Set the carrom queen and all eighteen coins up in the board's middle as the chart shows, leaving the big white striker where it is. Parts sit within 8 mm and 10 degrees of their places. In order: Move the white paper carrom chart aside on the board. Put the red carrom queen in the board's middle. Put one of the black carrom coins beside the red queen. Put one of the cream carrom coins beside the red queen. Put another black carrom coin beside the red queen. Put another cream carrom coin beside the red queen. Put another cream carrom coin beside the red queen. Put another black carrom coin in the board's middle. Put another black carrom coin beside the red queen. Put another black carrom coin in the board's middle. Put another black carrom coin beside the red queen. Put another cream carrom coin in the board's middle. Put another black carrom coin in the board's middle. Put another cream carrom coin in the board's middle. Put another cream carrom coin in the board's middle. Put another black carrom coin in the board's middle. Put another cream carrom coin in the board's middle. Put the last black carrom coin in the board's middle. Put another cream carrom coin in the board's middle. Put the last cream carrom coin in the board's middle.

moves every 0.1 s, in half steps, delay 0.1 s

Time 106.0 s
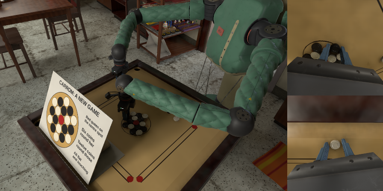C541 R472700513500600500551500586031e493641638 L485700440500600500524500597042e602651393

hold
hold
R502490501 L492496502
R502478501 L476496509
R502470501 L468496518
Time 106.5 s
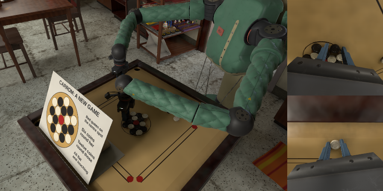C541 R472699513500600500551500586030e493640638 L483700441500600500525500597042e600651395

R502470501 L475496527
R501474498 L489496531
R502478497 L503496530
R501486494 L514498520
